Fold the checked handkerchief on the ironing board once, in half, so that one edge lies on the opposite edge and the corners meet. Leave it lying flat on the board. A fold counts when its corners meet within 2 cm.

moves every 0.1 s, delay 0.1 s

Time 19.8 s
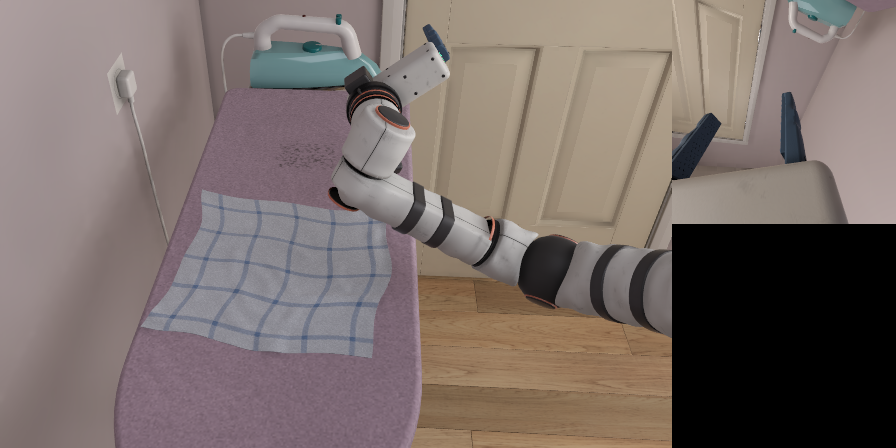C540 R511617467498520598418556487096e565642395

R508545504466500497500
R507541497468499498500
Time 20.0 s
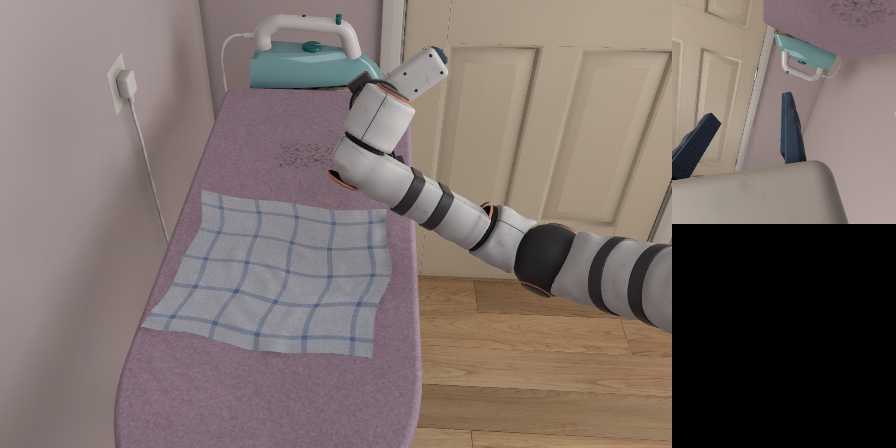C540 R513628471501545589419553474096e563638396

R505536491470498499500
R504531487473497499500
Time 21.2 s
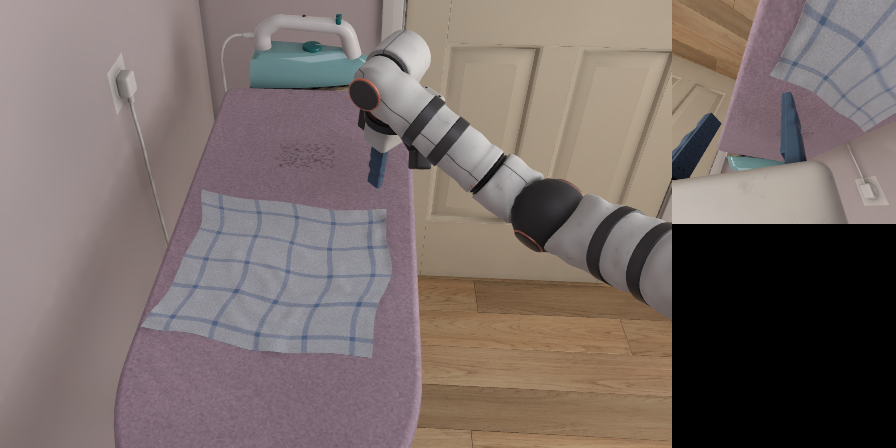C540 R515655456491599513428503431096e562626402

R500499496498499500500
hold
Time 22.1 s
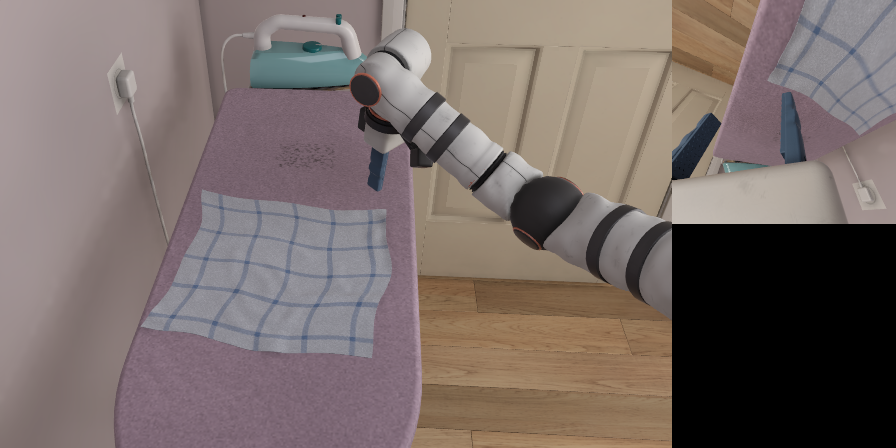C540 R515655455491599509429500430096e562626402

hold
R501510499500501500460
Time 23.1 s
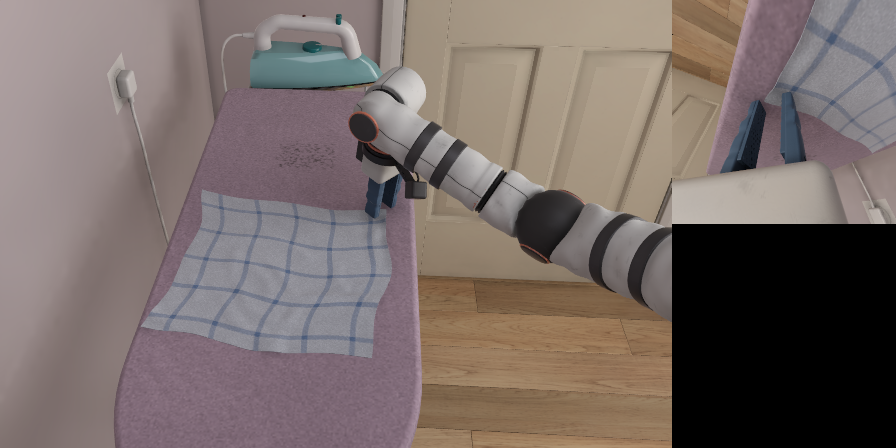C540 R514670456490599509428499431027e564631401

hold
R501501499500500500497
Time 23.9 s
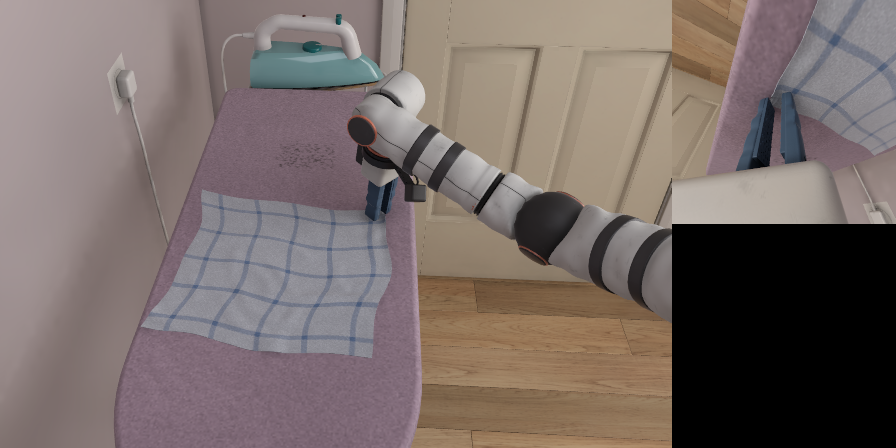C540 R514671456491599509428500431015e563631401

hold
hold
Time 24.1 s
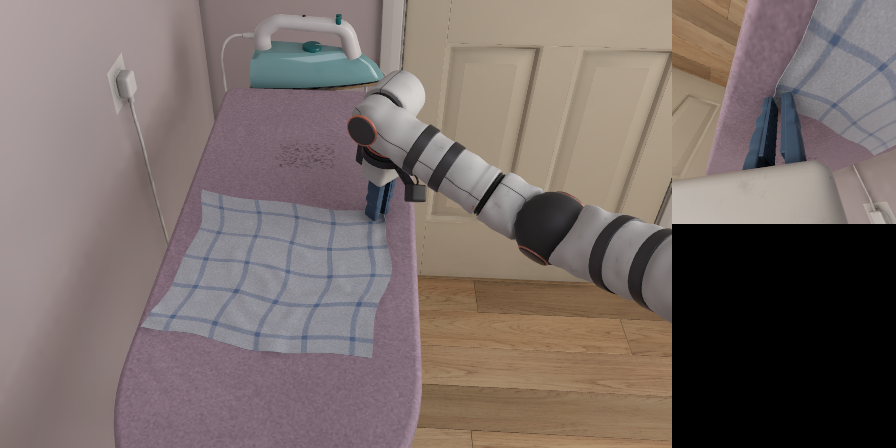C540 R514671456491599509428500431006e563631401

hold
R501501499500500500494
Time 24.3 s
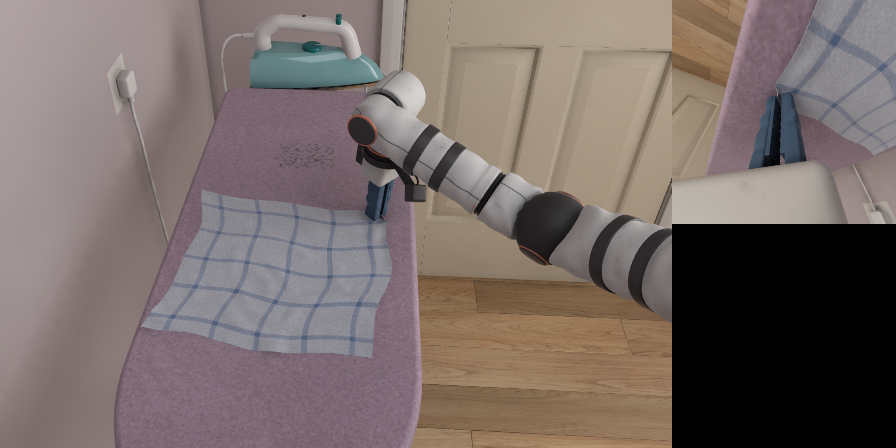C540 R514671456491599509428500431006e564631401

hold
hold
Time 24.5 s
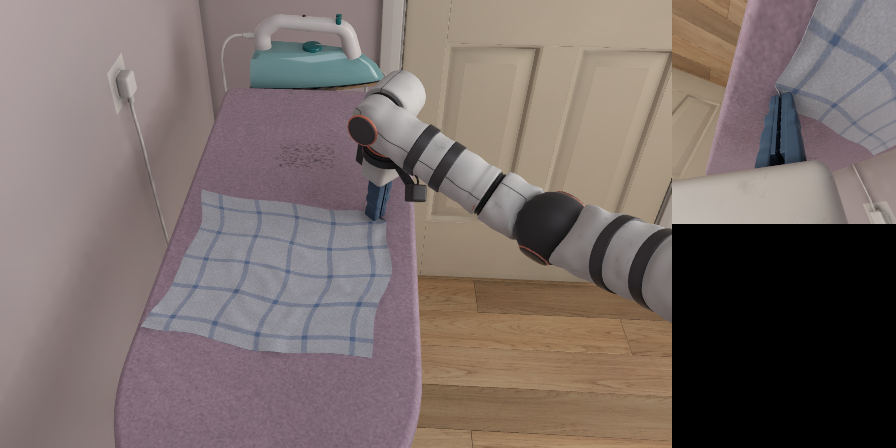C540 R514671456491599509428500431002e564631401

hold
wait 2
R496487494501495501500
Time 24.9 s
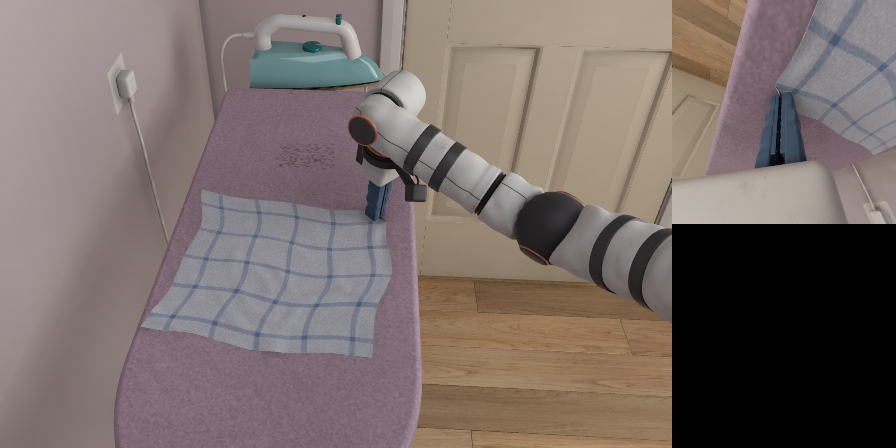C540 R514671456491599509428500431002e564631401

R491473489501490503500
R488462484502485505500
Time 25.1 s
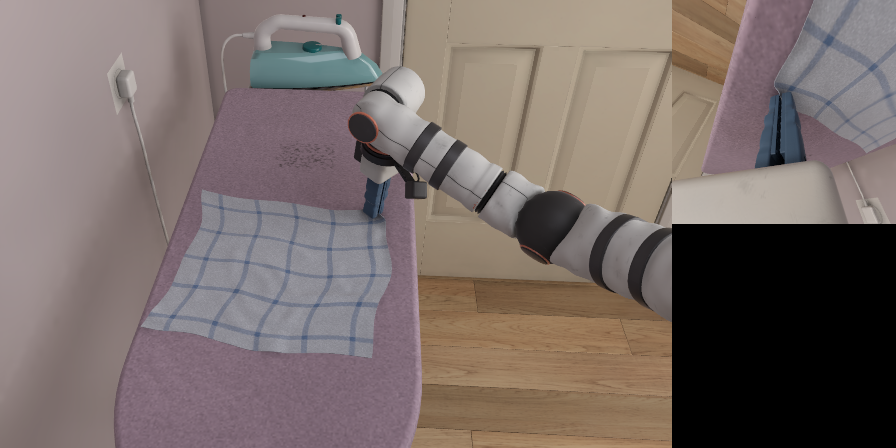C540 R513667455489599510431500427002e564631401

R485458479502481506500
R481461474503478507500
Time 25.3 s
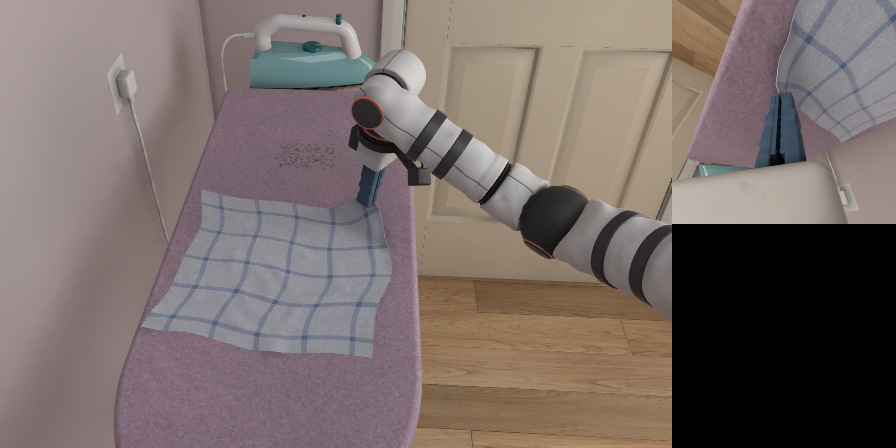C540 R510659451484598510441499419002e565630402

R475469470503476508500
R471482465503475509500
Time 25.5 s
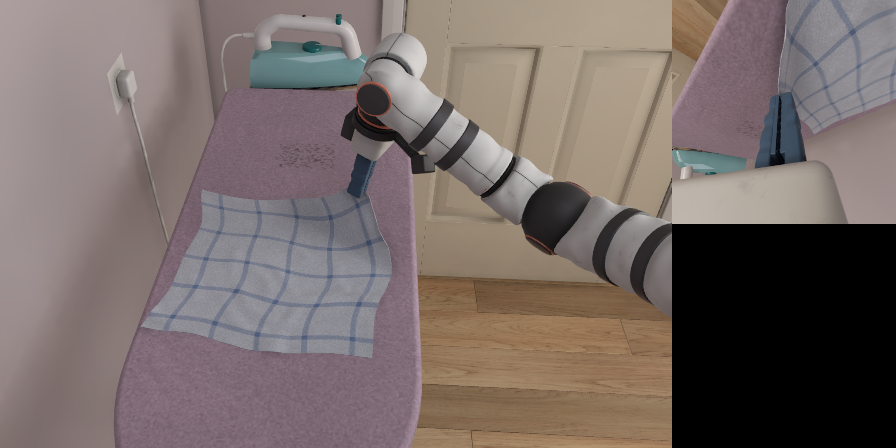C540 R505651445478597509456498410002e566629403

R469495460502474509500
R471506457501474508500
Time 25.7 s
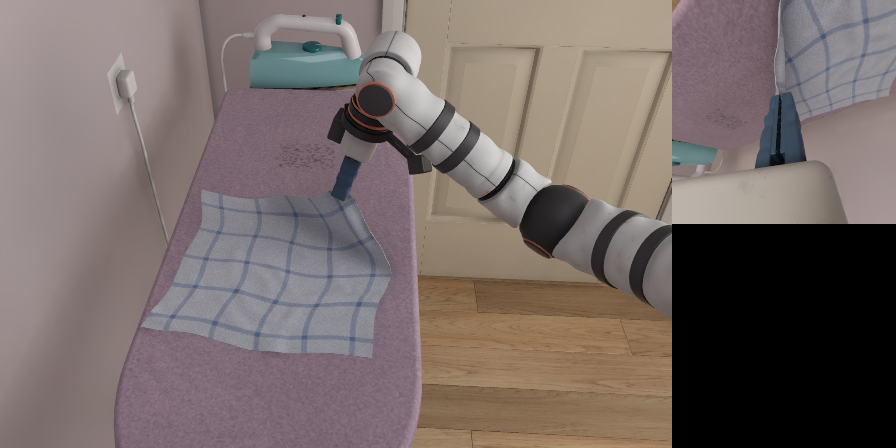C540 R499648438470595507474498404002e565629402

R476511456501474508500
R486511454501473505500
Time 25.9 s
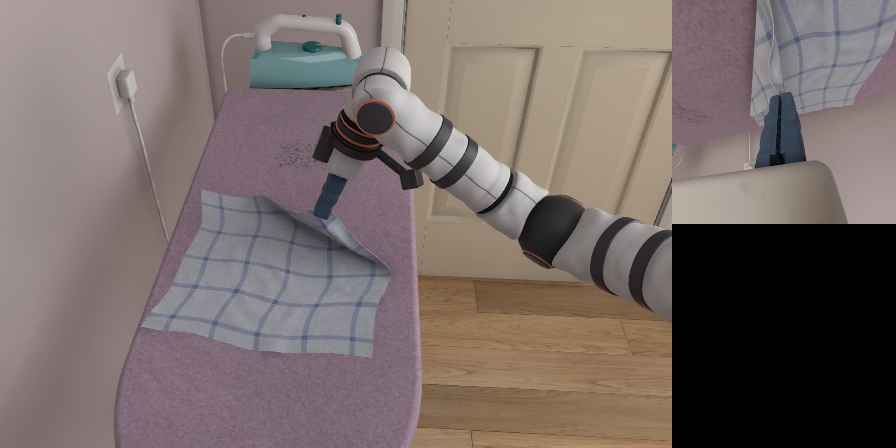C540 R492650428464593501493498400002e565632401

R498509451502472502500
R512505452504470498500
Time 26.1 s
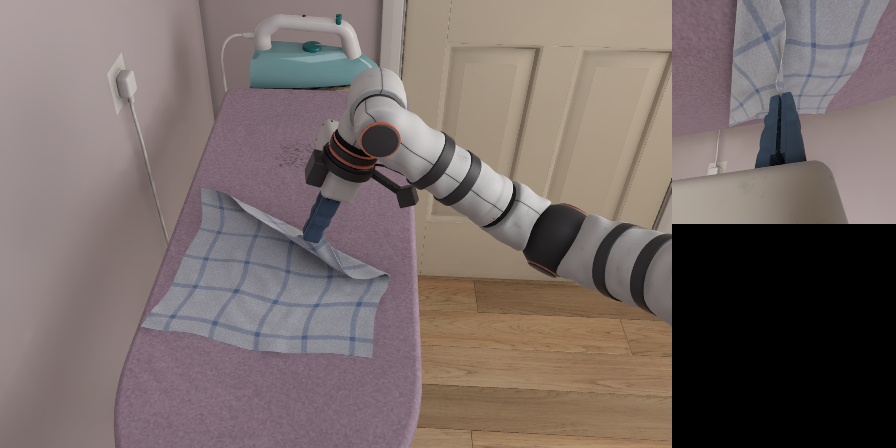C540 R490652418462592495514500401002e566635400

R525502455506469494500
R532506459506470491500
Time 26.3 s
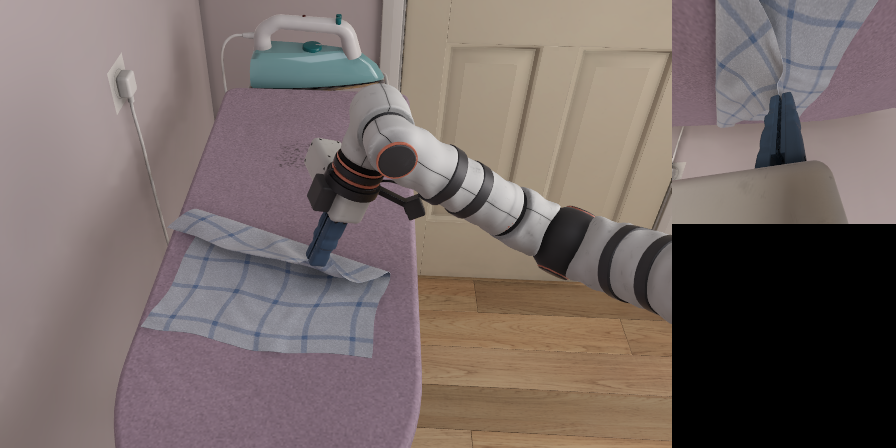C540 R494653408466593491536504407002e570636401

R532513463505473490500
R525522467502478492500
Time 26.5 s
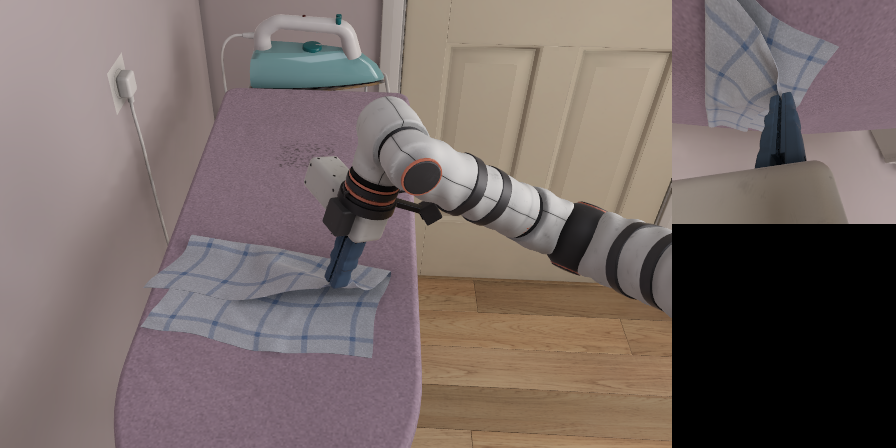C540 R501655400474596489555506417002e574636402

R517528471498484494500
R507529477496491496500
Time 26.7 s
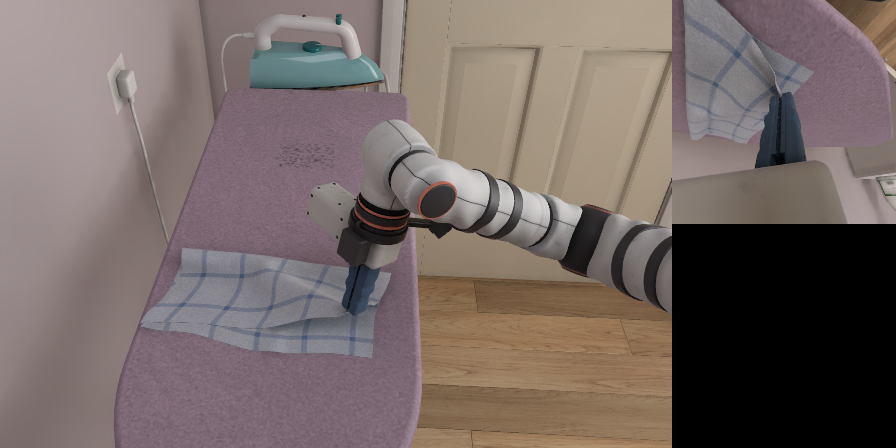C540 R505660393481597487567503426002e577637403

R500525483495497498500
R499515490
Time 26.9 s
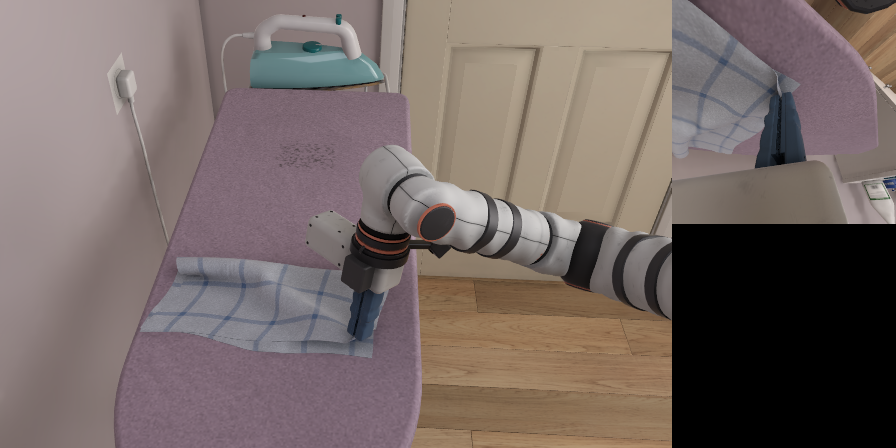C540 R506667389484597482571499429002e577641400

R500505496
hold
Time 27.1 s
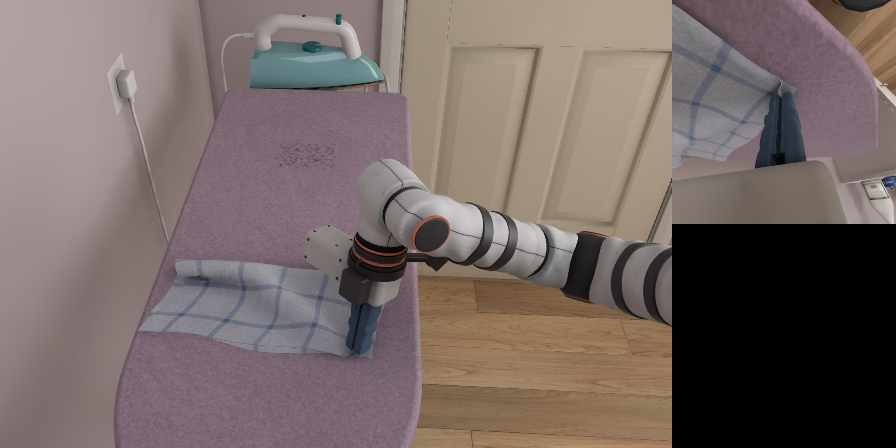C540 R506669387484597481571497429002e577644398

hold
hold
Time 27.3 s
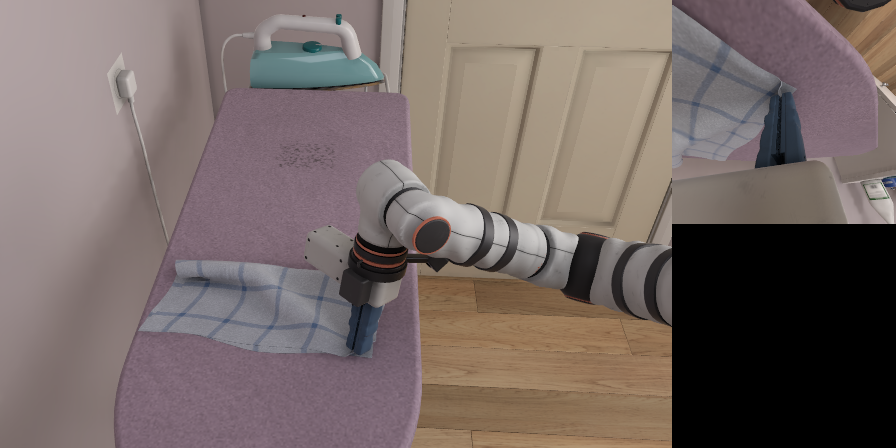C540 R506669387484597481571497429002e577645398

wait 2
R499500500
hold
R500499499
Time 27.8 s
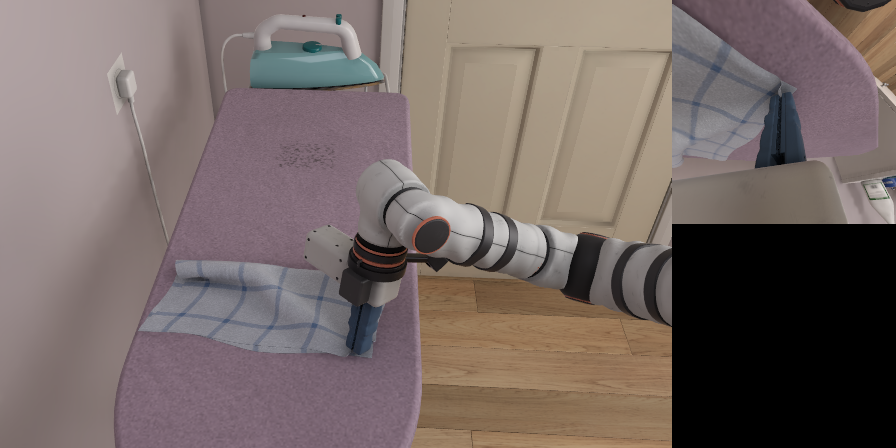C540 R506669387484597481571498429002e577645398

hold
hold
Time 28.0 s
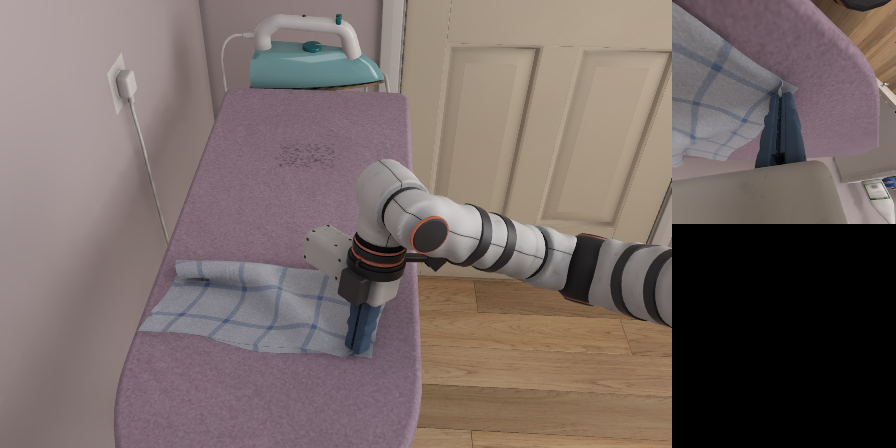C540 R506669387484597481571498429002e577645398

R500500499500500500512
hold
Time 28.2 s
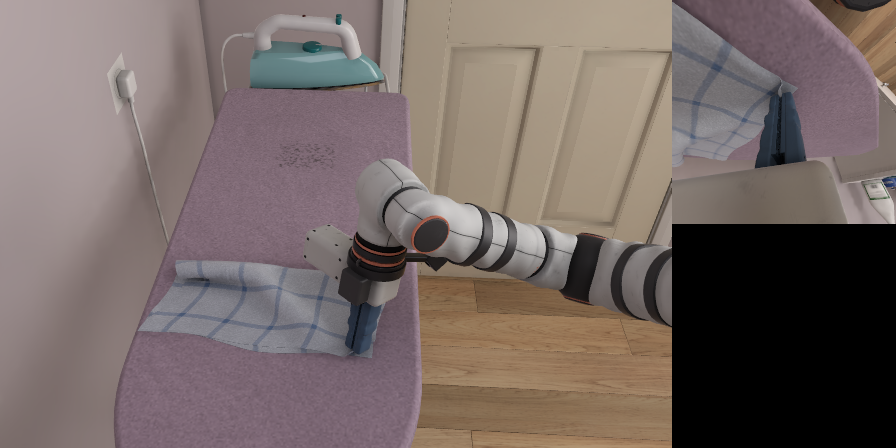C540 R506669387484597481571498429002e577645398

hold
hold
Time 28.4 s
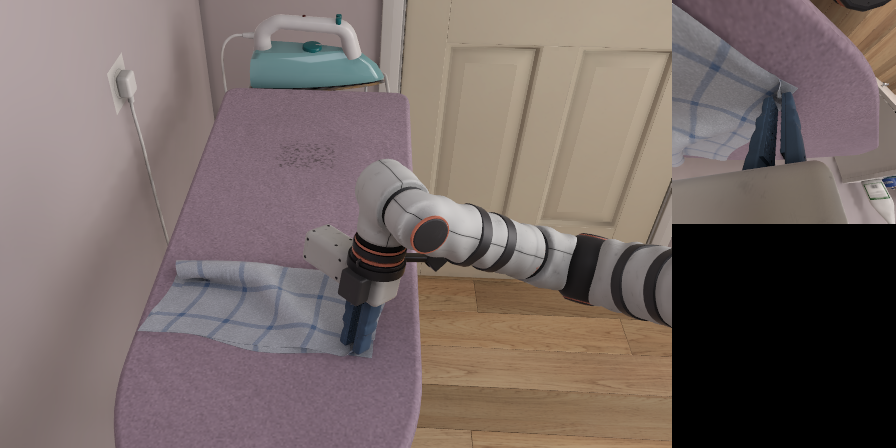C540 R506669387484597481571497429014e577645398

R501499498
R503499494
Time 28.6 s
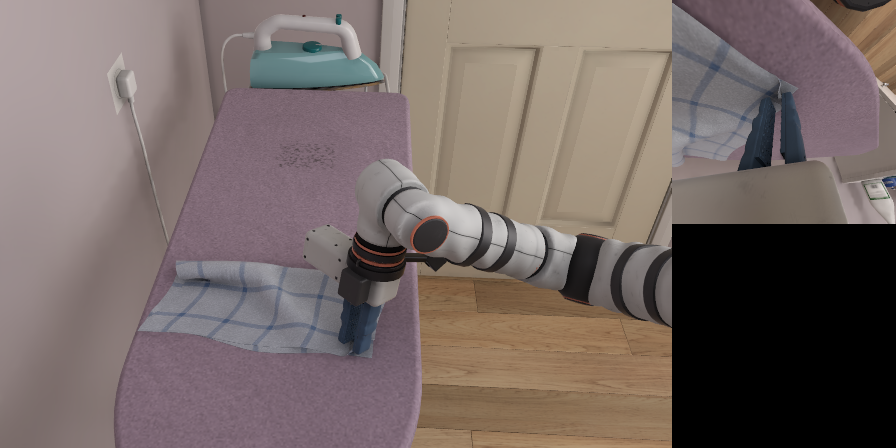C540 R506669387484597481571497429014e577645398

R504500489500500501500
R506501487500499500500
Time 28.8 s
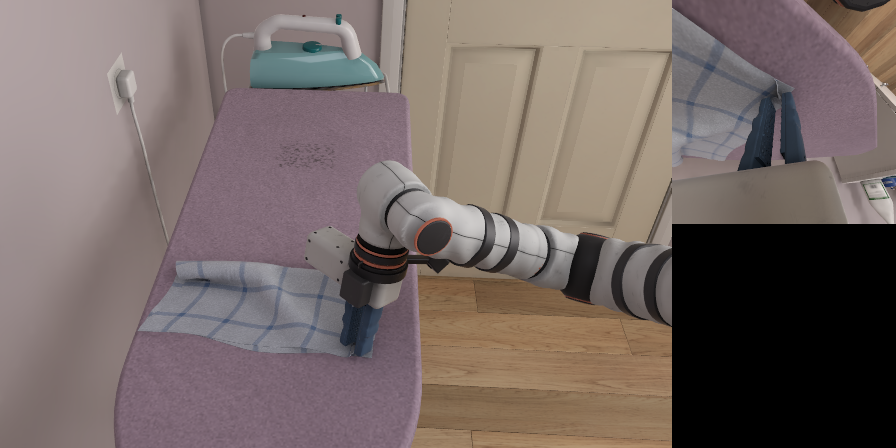C540 R507669386484597481571498429014e577645398

R508501488
R507503490500498499500
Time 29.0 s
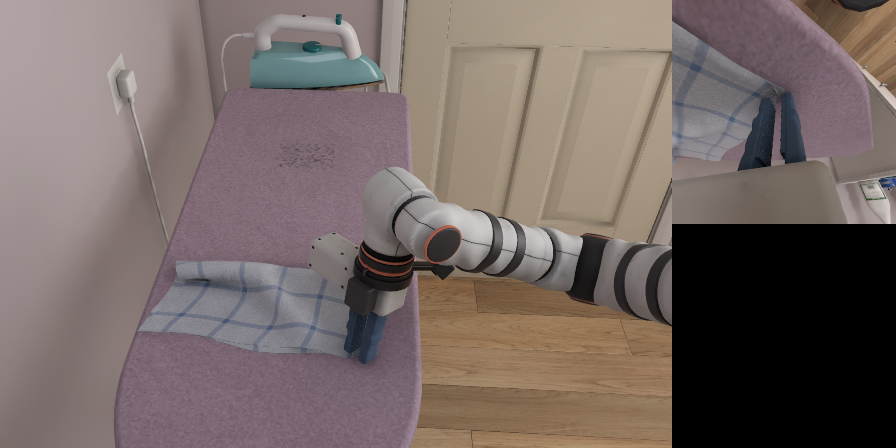C540 R508669383484597481571498430014e578645398

R506502492501496500500
R504492495504492502500
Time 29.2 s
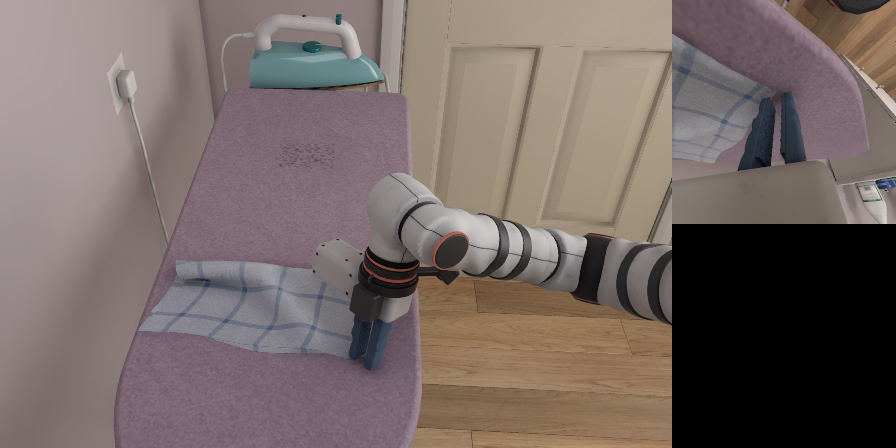C540 R509670381485597481572498431014e580645398

R499481499506489505497
R482481508505493509500
